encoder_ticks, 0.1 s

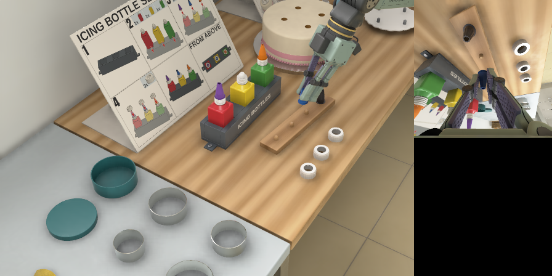R joints 60 80 -71 138 89 -82 15, 599 132 87, 23 42 -88, -87 49 0, 16. Torso joints 608. Base. Camera 176 1087 869, 45 -60 -66, -82 -56 -5
2729,2960,1238,3613,3064,1109,2224,16,608,0,0,2048

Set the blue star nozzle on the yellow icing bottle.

2695,3014,1312,3568,3140,1088,2232,12,609,0,0,2048
